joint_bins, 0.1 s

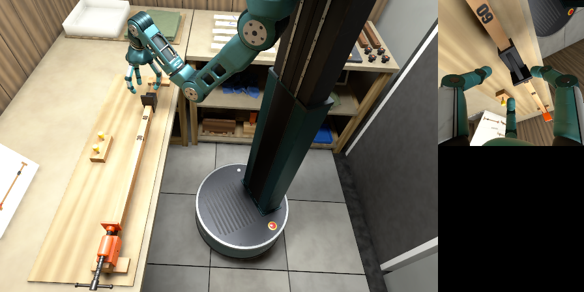R joints 53 28 107 -7 -111 -148, 355 -325 142, 13 28 -95, -8 96 28, 79, tips 0 -47 153, 41 24 152, -42 24 152. Torso joints 670. Base. Camera 469 527 843, -29 -53 -79, -90 43 5

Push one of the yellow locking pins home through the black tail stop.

118 130 129 121 130 132 136 128 128 128 128 128 128 128 128 128 128 128 128 128
